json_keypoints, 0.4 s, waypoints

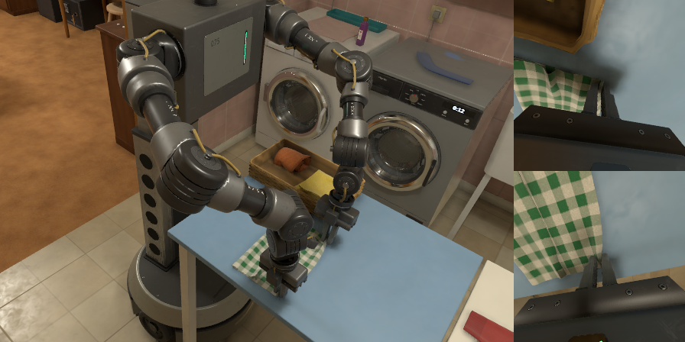R 528 -284 14, 1 9 -100, 99 -12 0, 10. L 546 -52 15, -1 -17 -99, 100 -5 0, 8. Base. Camera 769 -894 903, -39 68 -62, 83 55 9
{"right": {"points": [526.7, -295.0, 133.7, 513.6, -282.5, 14.2, 543.2, -286.1, 14.2]}, "left": {"points": [547.2, -31.5, 133.2, 560.3, -52.7, 14.9, 532.3, -51.3, 14.9]}, "base": [0.0, 0.0, 0.000]}

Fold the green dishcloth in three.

{"right": {"points": [521.2, -294.8, 131.5, 508.6, -282.5, 12.0, 536.8, -285.9, 12.0]}, "left": {"points": [542.2, -31.3, 132.0, 555.4, -52.4, 13.8, 526.8, -51.0, 13.8]}}
